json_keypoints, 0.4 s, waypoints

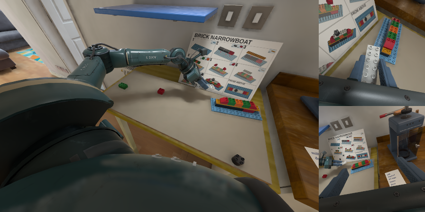R 346 -274 387, 87 33 -38, 34 -94 -5, 110. L 576 174 105, 45 -61 -65, -81 -59 0, 30. Base. Head 41 47. Camera 89 52 422, 51 45 -73, 66 -75 0
{"right": {"points": [242.3, -313.2, 432.5, 324.5, -212.6, 390.6, 368.1, -334.9, 384.2]}, "left": {"points": [522.3, 246.9, 183.4, 555.7, 158.7, 105.1, 596.4, 188.5, 105.2]}, "base": [0.0, 0.0, 0.000], "head": [0.719, 0.818]}

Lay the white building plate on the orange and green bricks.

{"right": {"points": [242.4, -313.2, 432.6, 324.5, -212.6, 390.8, 368.2, -334.9, 384.3]}, "left": {"points": [561.2, 133.1, 191.6, 596.5, 48.2, 113.8, 614.7, 58.4, 113.8]}, "base": [-0.1, 0.1, 0.000], "head": [0.716, 0.818]}
